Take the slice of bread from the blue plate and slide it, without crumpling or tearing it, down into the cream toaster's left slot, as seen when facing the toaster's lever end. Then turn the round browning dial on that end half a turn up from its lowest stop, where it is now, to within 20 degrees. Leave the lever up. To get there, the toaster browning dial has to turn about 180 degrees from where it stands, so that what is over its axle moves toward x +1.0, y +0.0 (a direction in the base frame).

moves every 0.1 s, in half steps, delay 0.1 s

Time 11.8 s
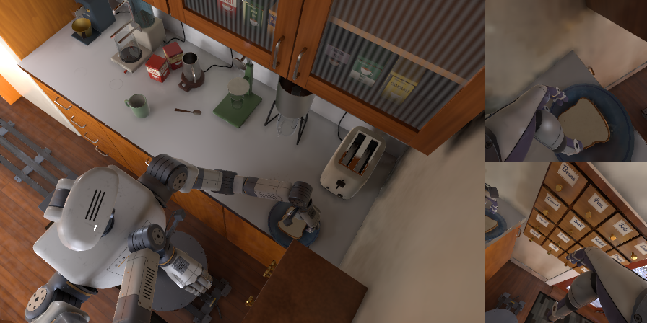C565 R465761281500600500583500444096t515488623i521606624m504606625r487607622l472604602e439689216 L560829335477596515419472552080t515501624i523406625m506406625r490460567l479461560e484809369

L502506496500500500500
L500500500
hold
L500502500
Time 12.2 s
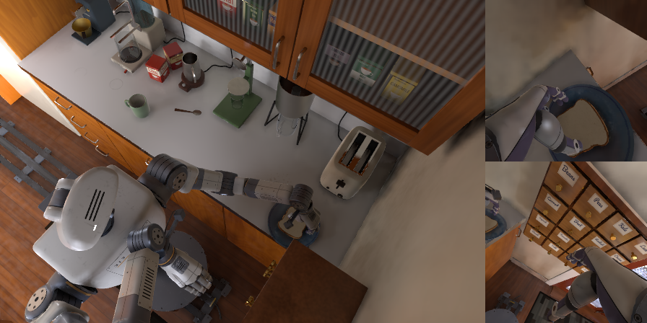C565 R465761281500600500583500444096t515488623i521606624m504606625r487607622l472604602e439689216 L560829334477596515419472552080t515501624i523406625m506406625r490460567l479461560e484809369

L504516502
L505532503
L501540504
L497536505
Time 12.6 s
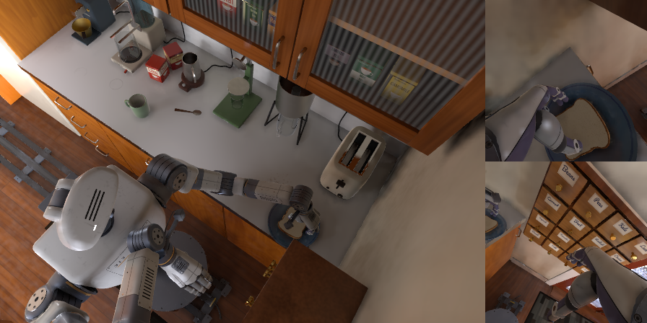C565 R465761281500600500583500444096t515488623i521606624m504606625r487607622l472604602e439689216 L561835335477596515419472552080t515501624i523406625m506406625r490460567l479461560e482810369

L487522509
L475508517
L466502522
L459500526e461512516
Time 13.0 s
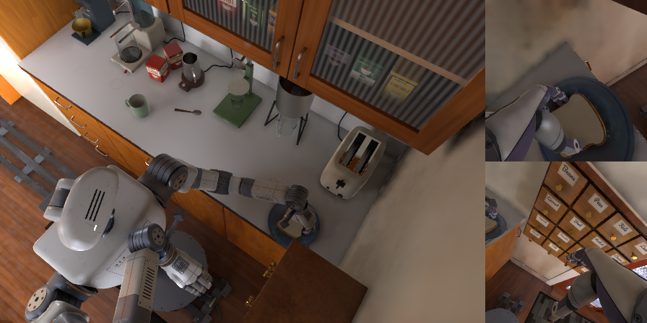C565 R465761281500600500583500444096t515488623i521606624m504606625r487607622l472604602e439689216 L556838338477596515419473552080t515501624i523406625m506405625r490460567l479461560e477812372

L456500528
L456500528
L457500527
L462500523
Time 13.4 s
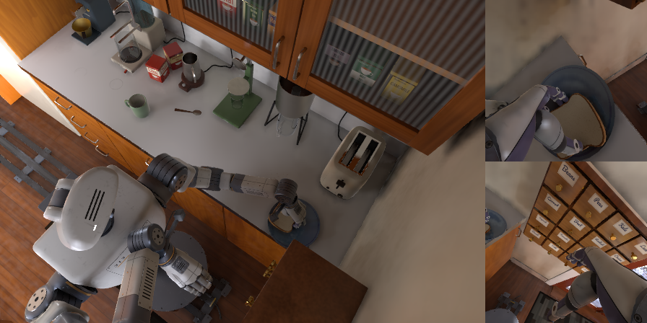C565 R465761281500600500583500444096t515488623i521606624m504606625r487607622l472604602e439689216 L547838344477596515419473552080t515501624i523406625m506405625r490460567l479461560e468814376

L469500519
L476500516
L487496509499500499500
L497488503496500496500
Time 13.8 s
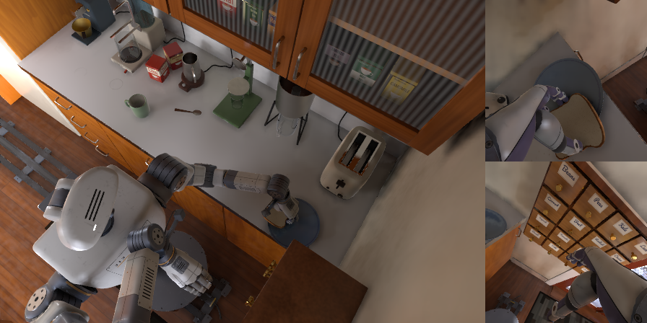C565 R465761281500600500583500444096t515488623i521606624m504606625r487607622l472604602e439689216 L541837347478596515419473552080t515501624i523406625m506405625r490460567l479461560e463814379

L501480499494500490500
L503474497491500487500
L501482499494500490500
hold
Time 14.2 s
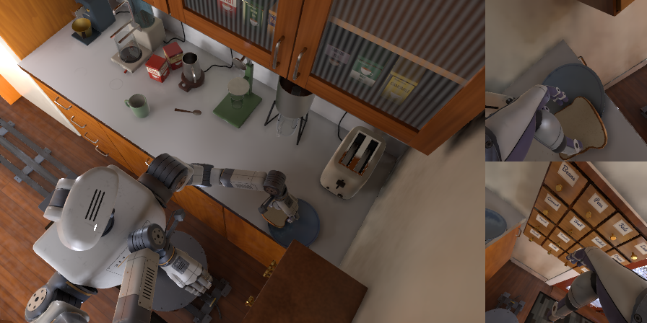C565 R465761281500600500583500444096t515488623i521606624m504606625r487607622l472604602e439689216 L542833347485598510417482553080t515501624i523406625m506405625r490460567l479461560e460815379

L500500500
hold
L500500500499500499500t500493500i500507500m500506500
L494500505493500493500t500487500i500513500m500512500
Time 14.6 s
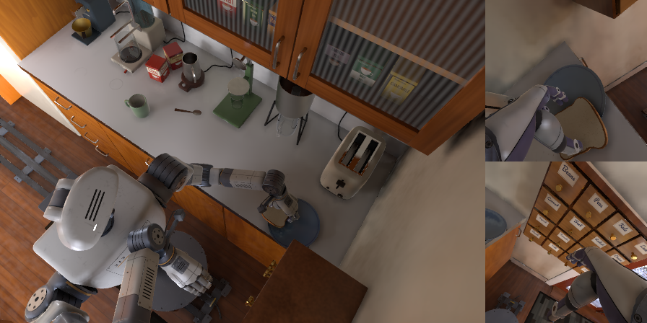C565 R465761281500600500583500444096t515488623i521606624m504606625r487607622l472604602e439689216 L542833347486599509417483553077t515499624i523408625m506407625r490460567l479461560e460815379

L484502512490500485500t500487500i500513500m500512500
L476504516487502479500t500488500i500512500m500512500
L475504517486502478500t500496500i500505500m500505500
L475504517484502476500t500497500i500504500m500505500
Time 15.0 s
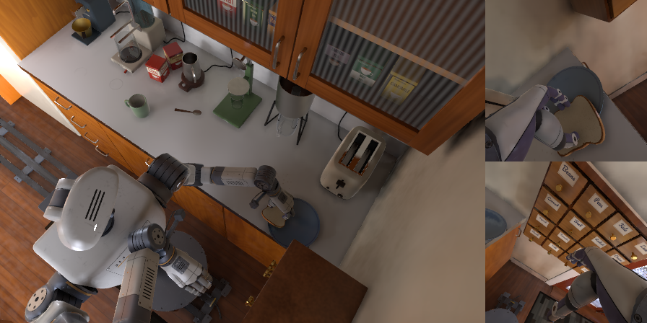C565 R465761281500600500583500444096t515488623i521606624m504606625r487607622l472604602e439689216 L538834349499600500416499555047t515485624i523423625m506422625r490460567l479461560e447816380

L476504516484502476500t500497500
L476504516484502476500t500498500r500500499l500500499e423492507
L476506518484502476500t500498500i500502500m500502500r500500497l500500498e425480524
L476506518484502476500i500501500r500500499l500500499e427472532
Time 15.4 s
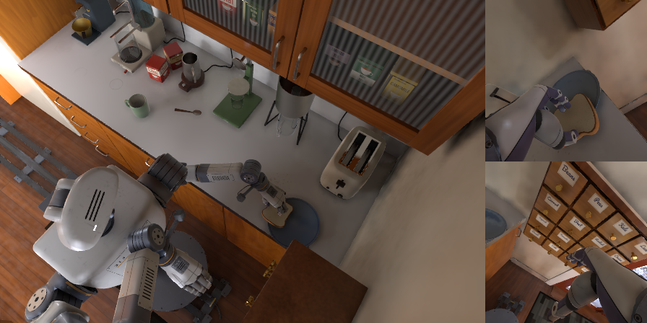C565 R465761281500600500583500444096t515488623i521606624m504606625r487607622l472604602e439689216 L534834352517598488419520555043t515483624i523425625m506424625r490460565l478461559e430814382

L476508516484502476500i500499500m501500500r500500501l501500501e433466535
L484514512487500482500m500499500e450472528
L491520508492500488500e469480519
L497524503495500494500e486486515
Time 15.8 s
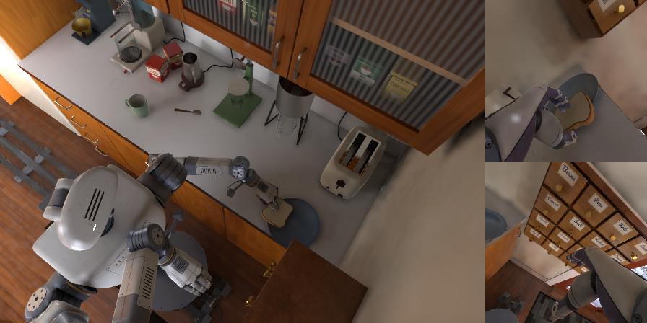C565 R465761281500600500583500444096t515488623i521606624m504606625r487607622l472604602e439689216 L531837355530593480423536553043t515482624i523425625m506424625r490460566l479461560e419808388

L501522499e496490514
L501518499e501496507
L501512499
L500508500
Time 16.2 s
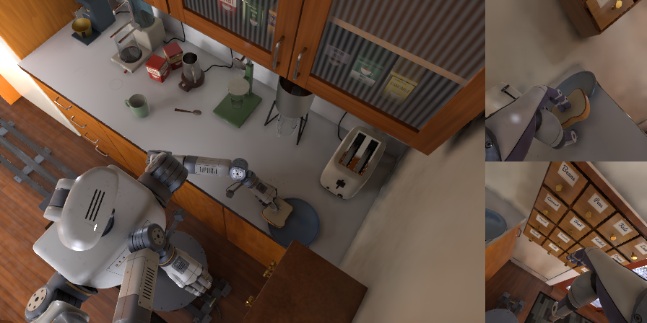C565 R465761281500600500583500444096t515488623i521606624m504606625r487607622l472604602e439689216 L531841355531593478424538552043t515482624i523424625m506424625r490460566l479461560e419807390

hold
Lm500501500
Li500501500
Lt500495500i500506500m500506500
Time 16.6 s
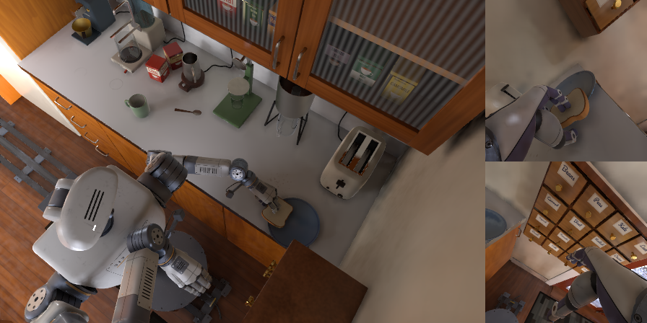C565 R465761281500600500583500444096t515488623i521606624m504606625r487607622l472604602e439689216 L531841355531593479424537552042t515481624i523424625m506424625r490460566l479461560e419807390

L501504499498500494500t500489500i500511500m500512500e495494507
L503502497494500490500t500489500i500512500m500512500e493488514
L501502499492500488500t500490500i500512500m500513499e492486518
L500504500491500487500t500491500i500506500m500507499
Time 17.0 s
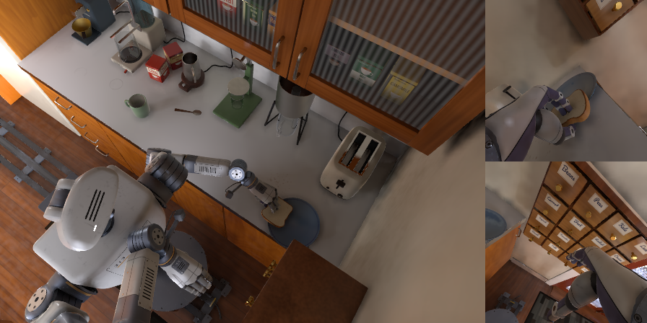C565 R465761281500600500583500444096t515488623i521606624m504606625r487607622l472604602e439689216 L532841354536590475426544551019t515470624i524436626m506436626r490460566l479461560e418805392

L500504500490500485500t500497500i500507499m500507499e490492506
L499504499488500484500t500496500
L499506499486502481500t500498499i499504499m500503499r500500499l500500499e488504487
L500506500484500479500t500497499i499503499m500503499r500500498l500500498e487512474
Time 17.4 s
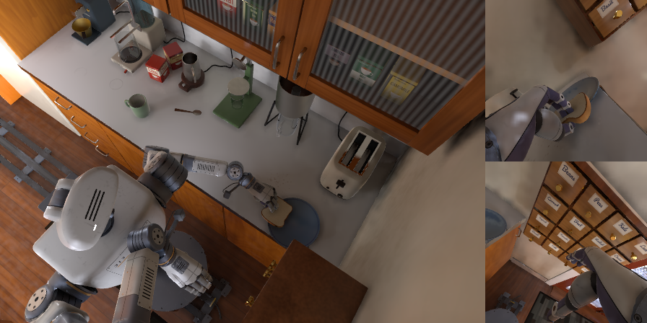C565 R465761281500600500583500444096t515488623i521606624m504606625r487607622l472604602e439689216 L532841354547582467433557547011t515466624i524440626m506440626r490460566l479461560e415805392

L500500500487500482500i499503499r500500497
L499496501488500484500l500499498
L497494503490500485500r500499498
L497492500490500485500
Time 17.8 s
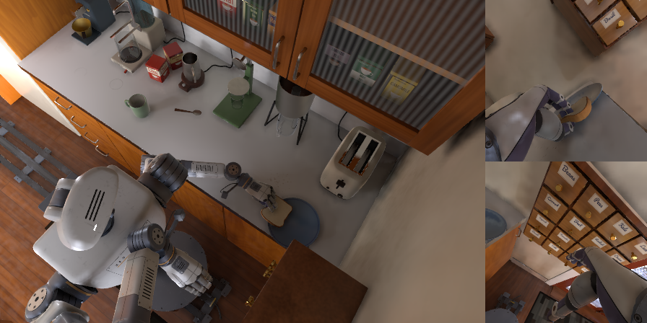C565 R465761281500600500583500444096t515488623i521606624m504606625r487607622l472604602e439689216 L532840354557572461440569541008t515465624i523442625m506441625r490460563l479460557e413809382

L497494500491500487500
L499496501494500490500
L499496501496500493500
L500494500
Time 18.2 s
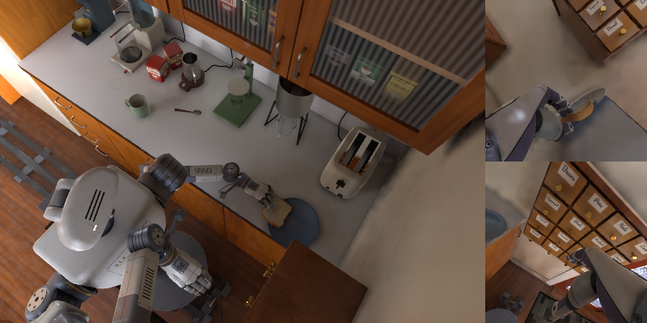C565 R465761281500600500583500444096t515488623i521606624m504606625r487607622l472604602e439689216 L532839354562565457446576537008t515465624i523442625m506442625r490459563l479460557e412811376

L507482496504500507500
L515466492510500515500e508476560
L518452490514500519500e517460595
L518448490516500524500e534442620
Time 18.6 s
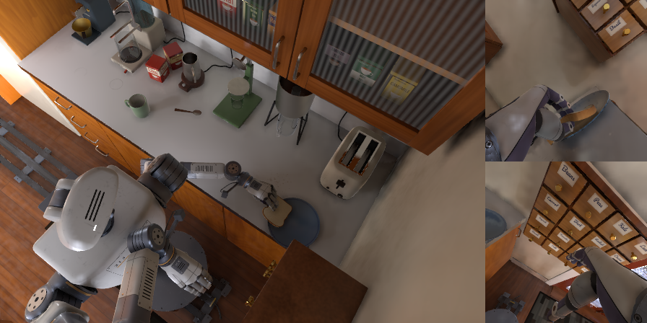C565 R465761281500600500583500444096t515488623i521606624m504606625r487607622l472604602e439689216 L534833353556573462440568542008t515465624i523442625m506442625r490459563l479460557e414807387

L516444485516500524500e547444608
L518438484514500522500e551468564
L521436484514500522500e557498525
L521428487517498525500
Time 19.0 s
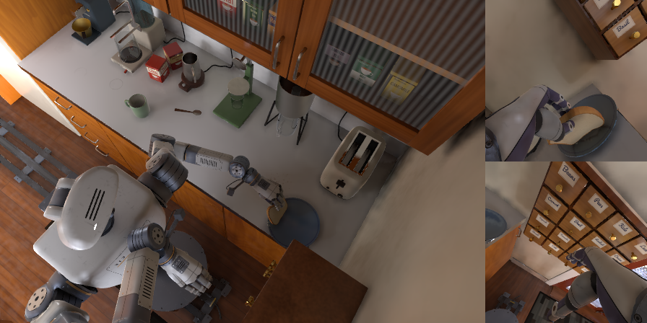C565 R465761282500600500583500444096t515488623i521606624m504606625r487607622l472604602e439689216 L538820350542585470430552549008t515465624i523442625m506442625r490459563l479460557e425800403

L520424490517498525500
L516438494513498521500
L510458496510498515500
L504480499
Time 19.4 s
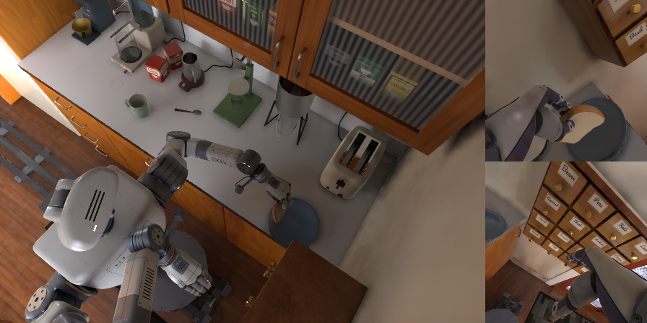C565 R465761281500600500583500444096t515488623i521606624m504606625r487607622l472604602e439689216 L540808348529594480423535553007t515465624i523442625m506442625r490459563l479460557e440799407

hold
hold
hold
hold
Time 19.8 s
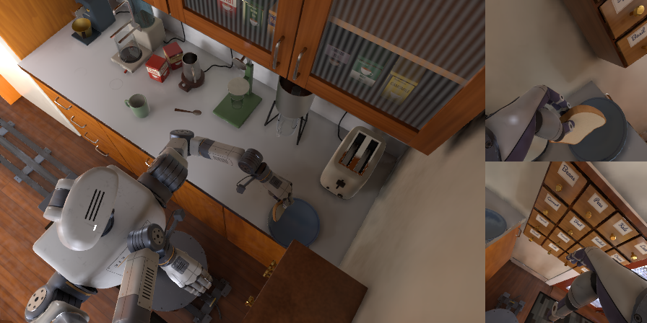C565 R465761281500600500583500444096t515488623i521606624m504606625r487607622l472604602e439689216 L540807348529594481423534553007t515465624i523442625m506442625r490459563l479460557e441799407

hold
hold
hold
hold
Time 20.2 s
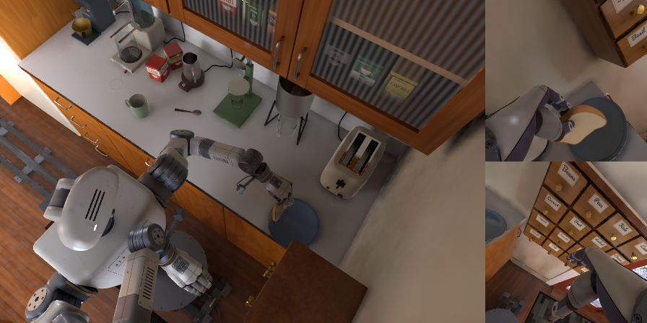C565 R465761281500600500583500444096t515488623i521606624m504606625r487607622l472604602e439689216 L541807348529594481423534553007t515465624i523442625m506442625r490459563l479460557e441799407

hold
hold
hold
hold
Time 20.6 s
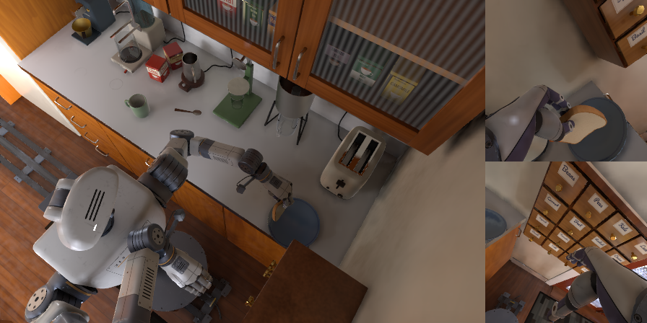C565 R465761281500600500583500444096t515488623i521606624m504606625r487607622l472604602e439689216 L541807348529594481423534553007t515465624i523442625m506442625r490459563l479460557e441799407

hold
L510482499501500501500
L521460500
L534436502504498502500
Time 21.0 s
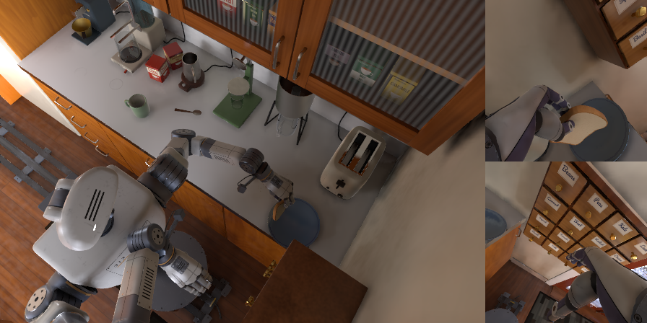C565 R465761281500600500583500444096t515488623i521606624m504606625r487607622l472604602e439689216 L543803348528594481422534553007t515465624i523442625m506442625r490459563l479460557e446797408

L544418501507498502500
L551406500508498501500
L555398502508498501500
L558400508508498501500
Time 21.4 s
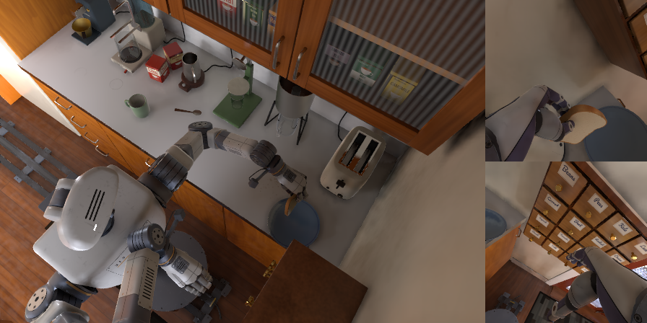C565 R465761281500600500583500444096t515488623i521606624m504606625r487607622l472604602e439689216 L553784349527595487421530554007t515465624i523442625m506442625r490459563l479460557e467787413

L561408518507498499500
L568432538507498499500
L574460557507498499500
L575482570506498498500
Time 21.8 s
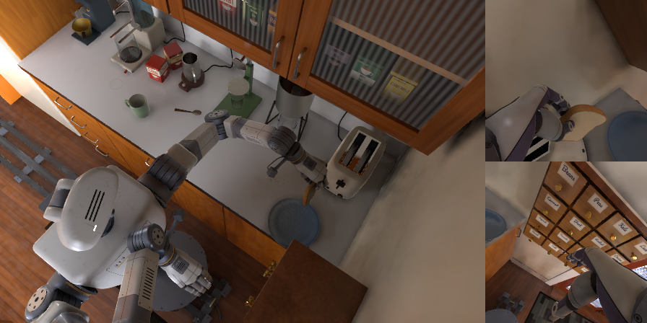C565 R465761281500600500583500444096t515488623i521606624m504606625r487607622l472604602e439689216 L568769356528596493421527555007t515465624i523442625m506442625r490459563l479460557e481774416

L575496576506498498500
L572502578506498498500
L572502578506498498500
L572502578506498498500
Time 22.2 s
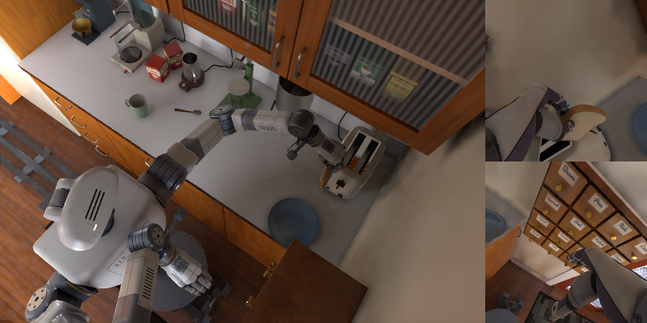C565 R465761281500600500583500444096t515488623i521606624m504606625r487607622l472604602e439689216 L584768373529596497420526555007t515465624i523442625m506442625r490459563l479460557e485768416

L572502575506498498500e524454503
L572502575506498498500e527444503
L572502575506498498500e530438500
L569502572506500498500e530428498
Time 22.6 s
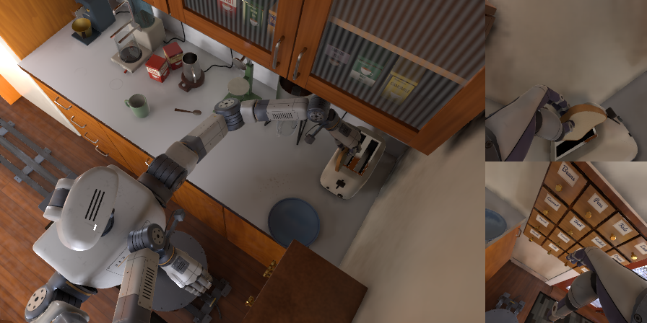C565 R465761281500600500583500444096t515488623i521606624m504606625r487607622l472604602e439689216 L599769390530596501420524555007t515465624i523442625m506442625r490459563l479460557e491756416

L561502563504500496500e527404500
L546500552503498497500e517390501
L532500539503498497500e517390493
L517498519
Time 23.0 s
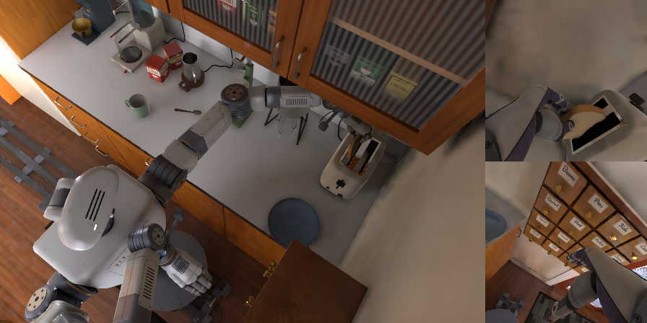C565 R465761281500600500583500444096t515488623i521606624m504606625r487607622l472604602e439689216 L610769401531595503420524555007t515465624i523442625m506442625r490459563l479460557e496734416

L507498507501498499500
hold
hold
hold
